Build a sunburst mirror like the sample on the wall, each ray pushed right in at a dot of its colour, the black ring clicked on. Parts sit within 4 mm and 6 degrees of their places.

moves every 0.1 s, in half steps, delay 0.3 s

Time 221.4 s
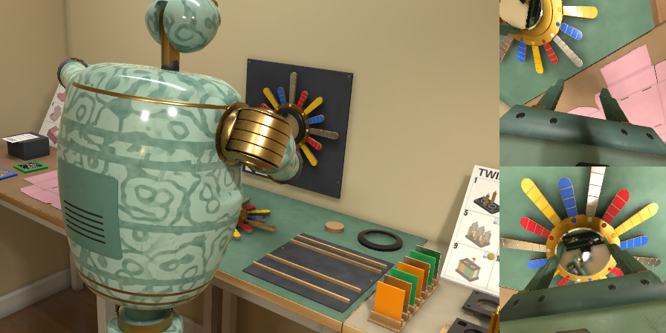C518 R488655630500600500493500400099e524597567 L446633651500600500401500485068e376560642

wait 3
R499504499
R499510499
R499512499
R500508500
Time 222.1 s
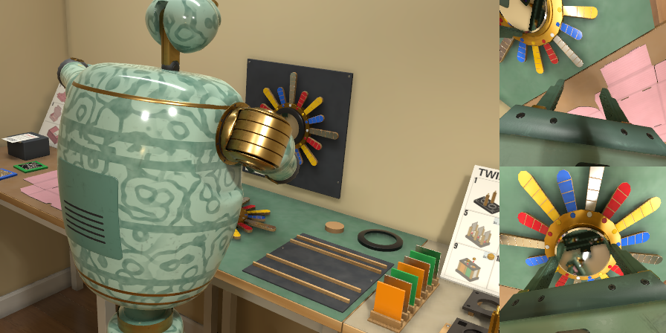C518 R487655630500600500493500400099e523597567 L446633651500600500401500485068e376560642

R500504500
R499502499500500500510
R499500499500500500505
R500498497
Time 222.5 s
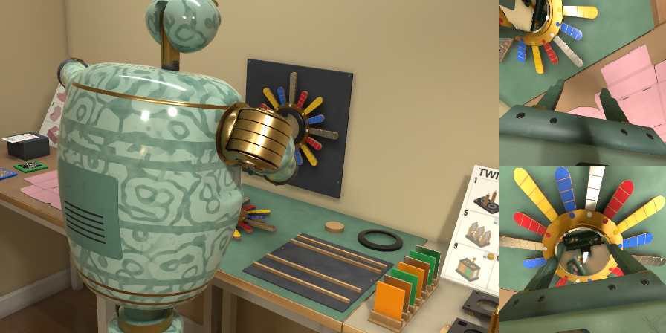C518 R487657630500600500493500400099e522598567 L446633651500600500401500485068e376560642

R500486500
R504474499500500500460
R526474493500500500460
R553482487500500500489
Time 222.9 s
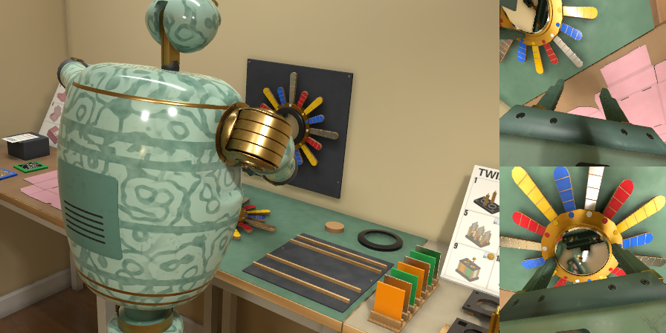C518 R486657630500600500493500400104e522598567 L446633651500600500401500485068e376560642

R580490482
R596494478
R606496475
R611498474
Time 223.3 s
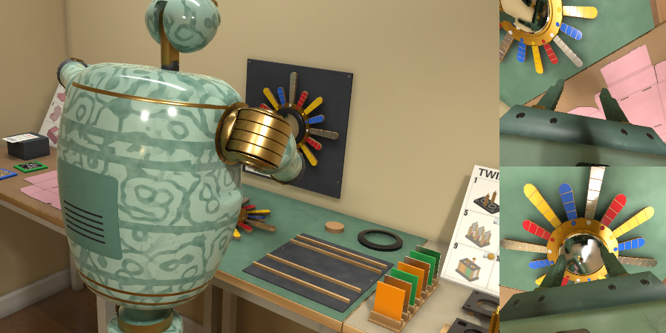C518 R492653629500600500493500400063e528597566 L446633651500600500401500485068e376560642

R612500472
R613500474
R612500475
R612500475
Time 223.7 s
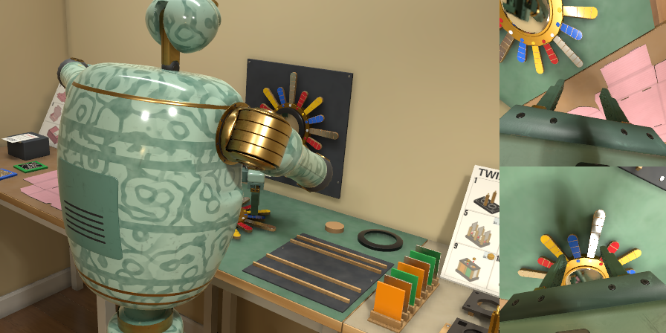C518 R513652623500600500493500400063e544598558 L446633651500600500401500485068e376560642

R611500474
R612498472
R613498474
R613500474
